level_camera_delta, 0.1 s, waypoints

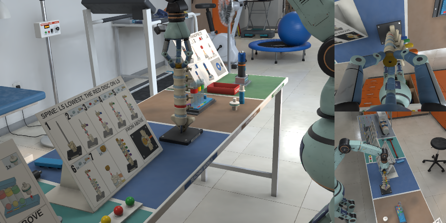R 25 305 1416, 0 100 0, 93 0 37, 24, tips 0 -20 146, 18 6 145, -17 13 146. Base. Camera 590, -2 32 95, 100 5 0

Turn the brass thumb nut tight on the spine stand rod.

R501500499500500500493t500500500i499500499m500499500 B501500500
